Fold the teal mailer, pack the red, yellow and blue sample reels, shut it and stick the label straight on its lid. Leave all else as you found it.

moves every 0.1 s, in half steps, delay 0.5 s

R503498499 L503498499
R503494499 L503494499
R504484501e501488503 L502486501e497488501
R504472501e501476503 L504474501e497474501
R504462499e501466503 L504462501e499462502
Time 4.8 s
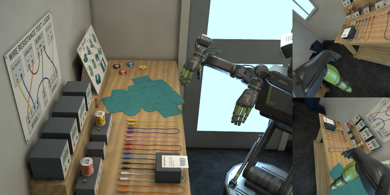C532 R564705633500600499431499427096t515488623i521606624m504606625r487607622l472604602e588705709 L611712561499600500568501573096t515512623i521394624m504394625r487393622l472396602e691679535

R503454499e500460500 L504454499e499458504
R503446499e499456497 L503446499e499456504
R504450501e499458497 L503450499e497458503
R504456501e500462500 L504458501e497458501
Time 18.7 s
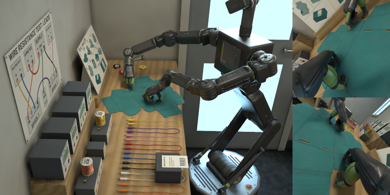C532 R476760712501599490506490401029t516517607i516578607m506544574r490540566l479539560e539691751 L509759666500600500599500489029t515483607i516423607m506456574r490460566l479461560e579701601

Lt504501501i500500503
R499500497
Rt499499500
R500500494 Li500499502
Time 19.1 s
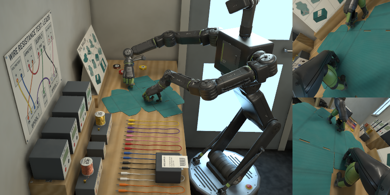C532 R476760712501599490506490401029t516517607i516578607m506544574r490540566l479539560e539691751 L509759666499600500599501489029t515483607i516423607m506456574r490460566l479461560e579701601

R501500490
R502500488 Lt504501500
R502500488
R502500488
R501500490t500501500 Li499498502
R501500490
R498500499t501501499
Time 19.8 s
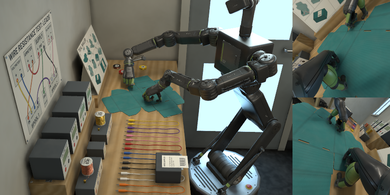C532 R476760711501599490506490401030t515516607i516578607m506544574r490540566l479539560e539691751 L509759666499600500599501489029t515484607i516423607m506456574r490460566l479461560e579701601

hold
Rt501501499 Lt505501500
hold
Li499498503
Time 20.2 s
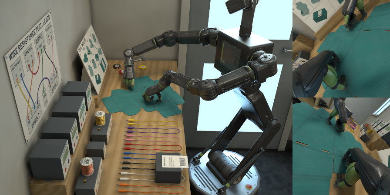C532 R477760709501599490506490401030t515515607i516578607m506544574r490540566l479539560e539690752 L509759666499600500599501488029t516484607i516423607m506456574r490460566l479461560e579701601

hold
Li499497503
R500500494
R501500490
R502498488
R502494488 Lt505501500
R502490488t501502499
R503486486
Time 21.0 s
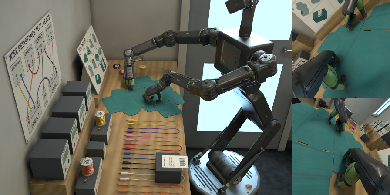C532 R476760710501599490506490401029t516516607i516578607m506544574r490540566l479539560e539691751 L509759666499600500599501488029t516484607i516423607m506456574r490460566l479461560e579701601

R504484484 Li499496503
R504480482t502503498
R506476479498500499500t502504498
R508474473 Lt506501500
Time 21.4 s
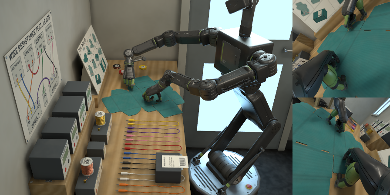C532 R477760709501600490506490401031t515515607i516578607m506544574r490540566l479539560e539690752 L509759666499600500599501488029t516484607i516423607m506456574r490460566l479461560e579701601

R509478469t503505497
R512482466
R513486462 Lt505501500i499495503
R514494460t503505498
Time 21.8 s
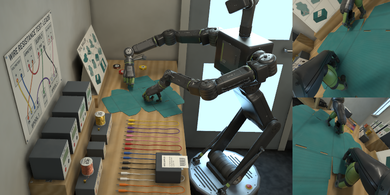C532 R477756709500600490506490401031t515514608i516578607m506544574r490540566l479539560e540689754 L509759666499600500599501488029t516484607i516423607m506456574r490460566l479461560e579701600

R515500459494498498500
R515506459492498497500
R517512457488500498500t500499500
R519514454484500498500t499497501e506510506 L503532499
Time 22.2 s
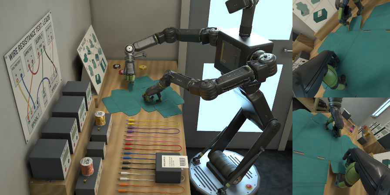C532 R478750706500600490506490401030t515516607i516578607m506544574r490540566l479539560e541686756 L509759666499600500599501488029t516483607i516423607m506456574r490460566l479461560e579701600

R512506466485500499500t499496501 L503532497t504503501
R505498485492500499500t498497501
R494492511t498497500
R480484539
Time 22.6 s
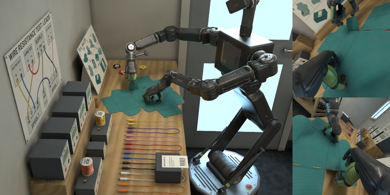C532 R481745699500599488507488401024t519522604i516578607m506544574r490540566l479539560e541684757 L509759666498600500599502488028t516482606i516422607m506456574r490460566l479461560e579701600

R475474553t499498500 Lt503503501
R475470551
R483476534t500499500
R493490513t501500500 L505530498
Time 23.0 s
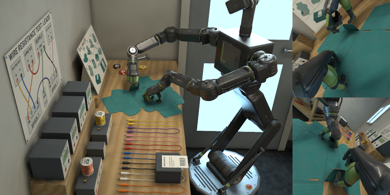C532 R484747692501598479507479402028t517518606i516578607m506544574r490540566l479539560e542686758 L509759666499600500599501488029t516483607i516423607m506456574r490460566l479461560e579701601

R497498501 Li499494503
hold
hold
Rt499500500 Lt502503501
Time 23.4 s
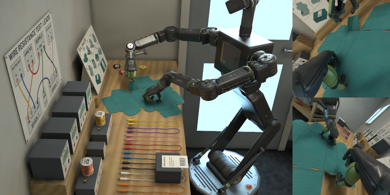C532 R479742702501598479507478403030t516516607i516578607m506544574r490540566l479539560e542685758 L509759666499600500599501488029t516483607i516423607m506456574r490460566l479461560e579701601

hold
R496502499 Li499493503
hold
R498502499
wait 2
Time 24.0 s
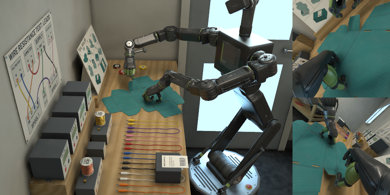C532 R478741704501598479507479403030t516516607i516578607m506544574r490540566l479539560e542684758 L509759666499600500599501489029t516484607i516423607m506456574r490460566l479461560e579701601

R530500506500514500500 Lt502503501i499492503
R561502513500528500500e565478591
R579502518500532500500e579472594
R582500514501534498500 Lt502502501
R580498514501536498500
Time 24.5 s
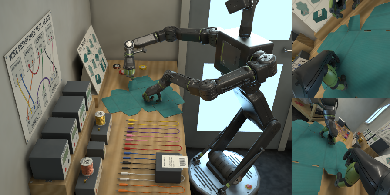C532 R478741704501598479507479403030t516516607i516578607m506544574r490540566l479539560e541685758 L509759666499600500599501489029t516484607i516423607m506456574r490460566l479461560e579701601

R580502514501534498500 L506532496t502502501
R580502514500534500500 Li499493503
R578502513500534500500
R570508512501534496500 Li499494503
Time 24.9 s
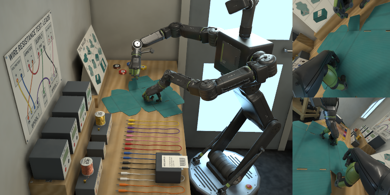C532 R488742707498598479491479403030t516516607i516578607m506544574r490540566l479539560e553681772 L509759666499600500599501489029t516484607i516423607m506456574r490460566l479461560e579701601

R556514509504532495500
R546518508504530495500
R544518507504530495500
R546518508506532494500e532494511
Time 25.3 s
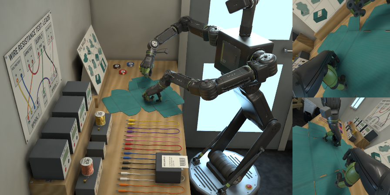C532 R506742710492598481466480408030t516516607i516578607m506544574r490540566l479539560e570676786 L509759666499600500599501489029t515483607i516422607m506456574r490460566l479461560e579701601

R545518510506532494500e533504510 Lt501503501i499495503
R543516509506532496500
R545520510506532496500
R530534506503524497500
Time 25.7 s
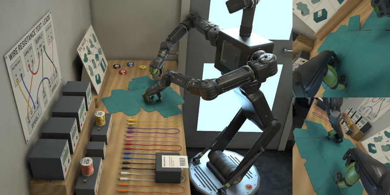C532 R519744713490598485444482419030t516516607i516578607m506544574r490540566l479539560e582671791 L509759666499600500599501489029t515483607i516422607m506456574r490460566l479461560e579701601

R508554501
R499546497 Li499496504
R497520497 Lt501504502
hold
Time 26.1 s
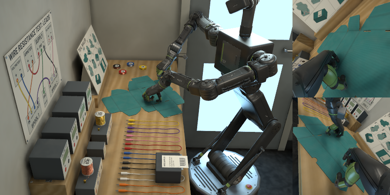C532 R530748716491599492426488434030t516516607i516578607m506544574r490540566l479539560e590671793 L509759666499600500599501489029t515483607i516422607m506456574r490460566l479461560e579701601

hold
hold
Li499495503
R496500499 Lt501501501i500498501
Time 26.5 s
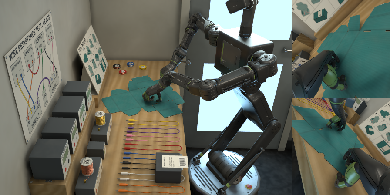C532 R534756717492599494419489442030t516516607i516578607m506544574r490540566l479539560e588674793 L509759666499600500599501489029t515483607i516422607m506456574r490460566l479461560e579701601

R494500498 Lt501497500i500503499m500500499r500500498l500500499
Lt501495499i501505498m500500497r500500497l500500497
Li500505499r500500497l501500497
Lt502499500i500502500m500500497r500500497
Li499499501m500500497r500500497l500500498
R496502499 Lt502502501i499498501m500500497r500499498
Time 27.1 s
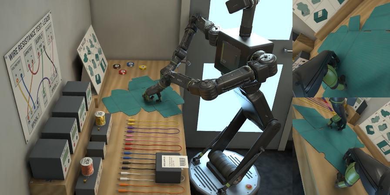C532 R534758717492599494419489442030t516516607i516578607m506544574r490540566l479539560e588674793 L509759666498600500599502489029t515484607i516422608m506456574r490460566l479461560e579701601

R496506499 L498530493m500500499
R496510499 Lm500500501r500499501l500500501
R497510497 Lm500500502r500500502
R497510497 Li499497502m500500502l500500502
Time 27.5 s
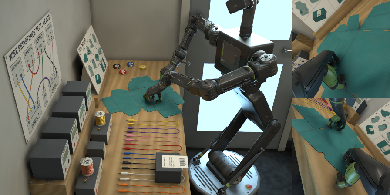C532 R534758717492599494419489442030t516516607i516578607m506544574r490540566l479539560e588674793 L510760666500600500599500489024t514480606i517426606m506456571r490460563l479461557e579701601

R496510499 Lt502502501m500500502r500500502
R496512499
R496500499 Lm500500502l501500501
Rt501500500
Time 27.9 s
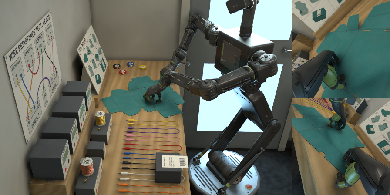C532 R534758717492599493419489442030t516516607i516578607m506544574r490540566l479539560e587675792 L510760666500600500599500488025t514481606i517426606m506456569r490459561l479461556e579701601

Lr500500501
hold
Lt502502501
hold
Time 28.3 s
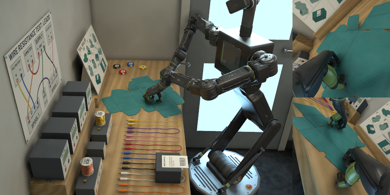C532 R534760717491599494419489442029t515516607i516578607m506544574r490540566l479539560e586675792 L510760666500600500599500488025t514481606i517426606m506456572r490459564l478461558e579701601

R497500497
R493500495
R489500494
R487500493
R486500493
R486500493
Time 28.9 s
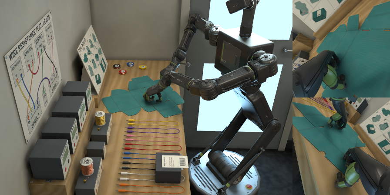C532 R534760717492599494419489442029t516516607i516578607m506544574r490540566l479539560e586675792 L510760666500600500599500488025t514481606i517426606m506456573r491459565l479461558e579701601

R487502493
R496500499
hold
R499502497t500501500
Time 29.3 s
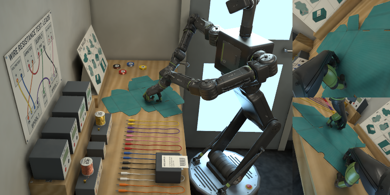C532 R532760716492599493419489442029t516516607i516578607m506544574r490540566l479539560e585675792 L510760666500600500599500488025t514481606i517426606m506456573r491459565l479461558e579701601

hold
Rt500501500
hold
hold
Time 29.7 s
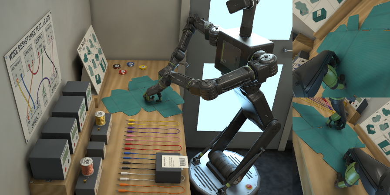C532 R531760716492599494419489442030t516516607i516578607m506544574r490540566l479539560e583675791 L510760666500600500599500489025t514481606i517426606m506456573r491459565l479461558e579701601

Rt500501499
Re508510503 Le506514500
hold
Re514514503
Re518518504
Re516522502
Re515520501
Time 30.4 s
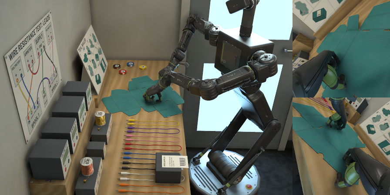C532 R531760716492599494419489442029t516516607i516578607m506544574r490540566l479539560e584675791 L510760666500600500599500489025t514481606i517426606m506456573r491459565l479461558e579701601

Re515520501
Re516520502
Re515518501
hold
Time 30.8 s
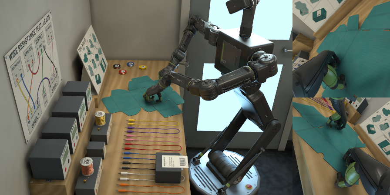C532 R532760716492599494419490442029t516517607i516578607m506544574r490540566l479539560e586679792 L510760666500600500599500489025t514481606i517426606m506456573r491459565l479461558e579701601

hold
R491500495
R487500493502500501500
R487496493t500501500e485488499
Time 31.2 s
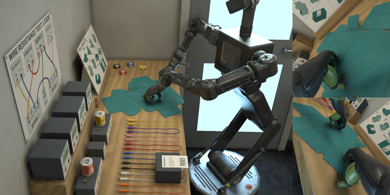C532 R531760716492599494419490442029t516517607i516578607m506544574r490540566l479539560e590683793 L510760666500600500599500489025t514481606i517426606m506456573r491459565l479461558e579701601

R489492494t500501500e486486497
R489490494
R492484493t500501499
R490478492e497488501
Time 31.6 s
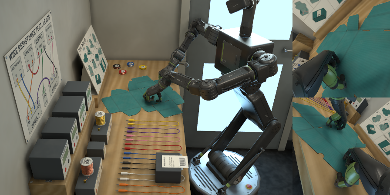C532 R531760716492599494419490442029t516516607i516578607m506544574r490540566l479539560e590684793 L510760666500600500599500489025t514481606i517426606m506456573r491459565l479461558e579701601

R487474493e494484500
R486472493e492484499
R482474491e490488499
R478474490e484488496
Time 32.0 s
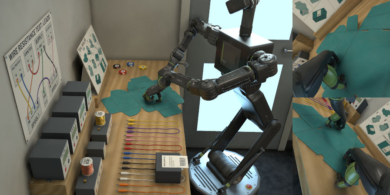C532 R530759715491599494419490442030t516515608i516578607m506544574r490540566l479539560e588682792 L510760666500600500599500489025t514481606i517426606m506456573r491459565l479461558e579701601

R476476489
R475480487 L502532494
R471482485
R467484486499500502500
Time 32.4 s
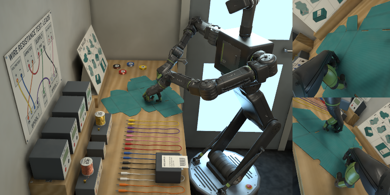C532 R528753714491599494419489442029t516517607i516578607m506544574r490540566l479539560e587679792 L510760666500600500599500489025t515481606i517425606m506456573r491459565l479461558e579701601

R463486485495500507500
R466490483492498510500
R467494486491500514500
R467496486487502519500
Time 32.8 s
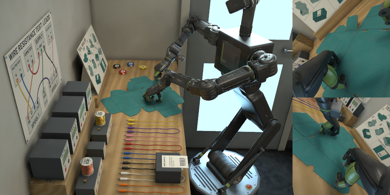C532 R524748713491599494419490442029t516517607i516578607m506544574r490540566l479539560e583677791 L510760666500600500599500489025t515481606i517425606m506456573r491459565l479461558e579701601

R469500487484500522500
R472504490484500522500
R476506491486500522500
R477508492487500519500
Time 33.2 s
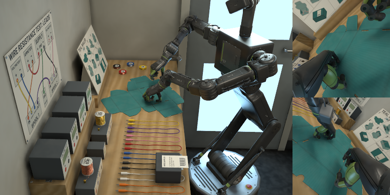C532 R516745709487599491420484442029t516517607i516578607m506544574r490540566l479539560e579677790 L510760666500600500599500489025t515481606i517425606m506456573r491459565l479461558e579701601

R483510489488500515500
R484512490
R486512491497500503500
hold
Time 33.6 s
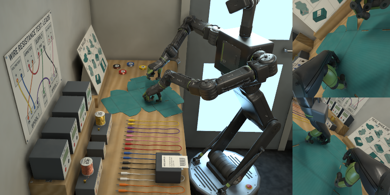C532 R510744706472594480424466445029t516517607i516578607m506544574r490540566l479539560e577677789 L510760666500600500599500489025t515481606i517425606m506456573r491459565l479461558e579701601

R496500499503500499500
R507484505506500494500
R518468509508500488500
R530462511509500486500e546496521 Le506516502
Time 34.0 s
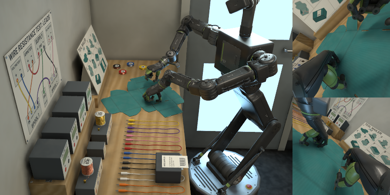C532 R506746704462589473428454448029t516517607i516578607m506544574r490540566l479539560e573677787 L510760666500600500599500489025t515481606i517425606m506456573r491459565l479461558e579701601

R536462513510500484500
R528464510512500483500
R512462502511498487500
R505478498506498489500
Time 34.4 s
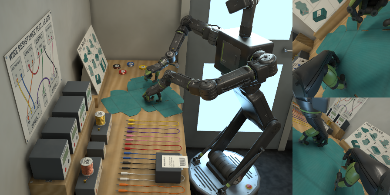C532 R506746705464590475427456447029t516517607i516578607m506544574r490540566l479539560e574677787 L510760666500600500599500489025t515481606i517425606m506456573r491459565l479461558e579701601

hold
hold
hold
R496500499
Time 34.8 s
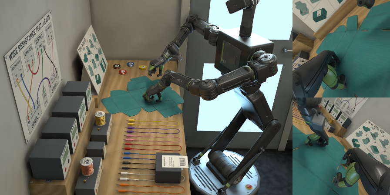C532 R513738708473595482423468445029t516517607i516578607m506544574r490540566l479539560e582675791 L510760666500600500599500489025t515481606i517425606m506456573r491459565l479461558e579701601

Ri500500501
Rt501498504i500503506m500500504r500500501
Rt503491512i500512514m499503520r500498512l501499504
Rt499482516i502522515m498524542r498512540l501500525
Rt498477512i504523509m498554544r497539553l497524545
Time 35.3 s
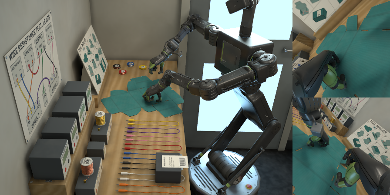C532 R514735708478596484422473443029t516517607i516578607m506544574r490540566l479539560e583675791 L510760666500600500599500489025t515481606i517425606m506456573r491459565l479461558e579701601

Rt498481505i505513503m499552528r496564539l492558539
Rm500536508r500548516l492562516
Rt500496499i502500500m500517500r501524500l496536497
Rr501512498l500514494
Rl500507496
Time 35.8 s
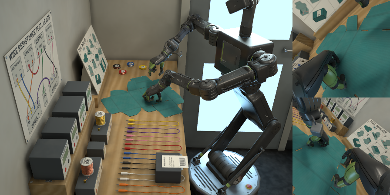C532 R514735708478596484422473444047t518507619i516592622m505548598r490539583l480537568e583675791 L510760666500600500599500489025t515481606i517425606m506456573r491459565l479461558e579701601

Ri500503499
Rm500499500
Ri498504499m500483499r500493501l500501499
Ri496502499m500456487r500461496l501482506
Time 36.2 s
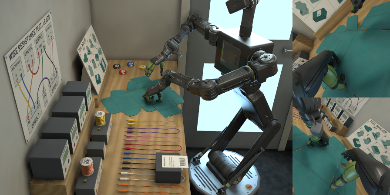C532 R514735708478596484422473444096t516489623i521605625m504603626r488599623l472598606e583675791 L510760666500600500599500489025t515481606i517425606m506456573r491459565l479461558e579701601

Ri495501499m502444463r501437470l505451497
Rm502460455r502447449l507441469
Ri498500500m502482468r502475455l504461451
Rr501496475l501489462
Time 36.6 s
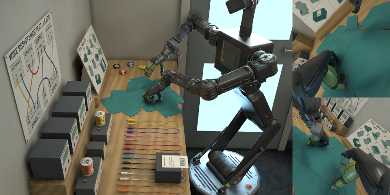C532 R514735708478596484422473444096t516488623i521604625m504606625r488607622l472602604e583675791 L510760666500600500599500489025t515481606i517425606m506456573r491459565l479461558e579701601

Rm500499493r501500495l500500485
Rr500500495l501501495
Rm500500497r500500498l500501497 L502534494
Rr500500497 L502536494
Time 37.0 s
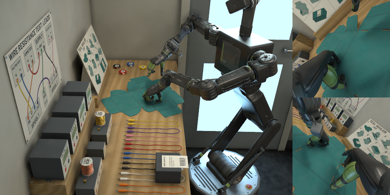C532 R514735708478596484422473444074t516488623i516606624m505548591r489544593l478550600e583675791 L510760666500600500599500489025t515481606i517425606m506456573r491459565l479461558e579701601

Rl500500499 L502538494
hold
hold
hold
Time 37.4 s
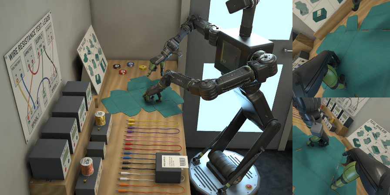C532 R514735708478596484422473444072t516488623i515606624m506544575r490540569l479538562e583675791 L510760666500600500599500489025t515481606i517425606m506456573r491459565l479461558e579701601

R532520488506498494500t500511501i500489501
R569538480511496487500
R583546475512496485500t500512500i500487500
R576544476509496486500t500509496i500487489
R549534488506498489500t500511490i501485483
